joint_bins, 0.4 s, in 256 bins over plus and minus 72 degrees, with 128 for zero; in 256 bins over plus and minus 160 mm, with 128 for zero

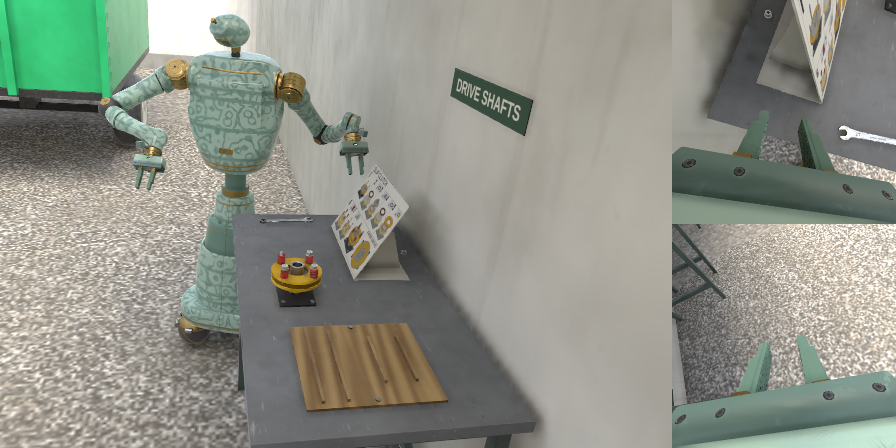R joints 45 55 -78 123 30 -78 -80, 456 -219 111, 71 4 -71, 6 -100 0, 33. L joints -37 18 68 135 85 -99 -153, 193 555 195, 54 25 -81, 41 -91 0, 37. Torso joints 425. Base. Camera 2312 696 890, -91 -9 -40, -14 99 10

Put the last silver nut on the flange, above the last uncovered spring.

128 128 128 128 128 129 128 76 128 128 128 128 128 128 129 87 128 92 176 119
